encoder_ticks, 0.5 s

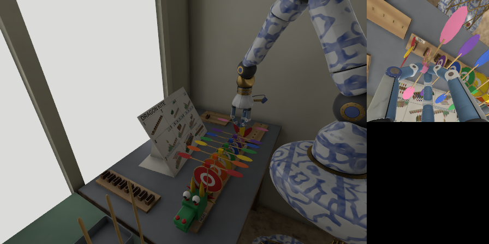R joints 24 26 -3 122 2 32 -118, 403 -172 165, 0 -1 -100, 0 100 -1, 7, tips 0 -21 146, 6 4 146, -6 4 146. Torso joints 574. Base. Camera 186 618 592, 50 -73 -46, -84 -55 -4
2317,2344,2014,3436,2067,2410,706,7,0,-21,146,6,4,146,-6,4,146,574,0,0,2048

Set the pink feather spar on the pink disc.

2312,2373,2019,3438,2070,2378,714,0,0,-12,143,-4,-3,140,4,-2,140,574,0,0,2048
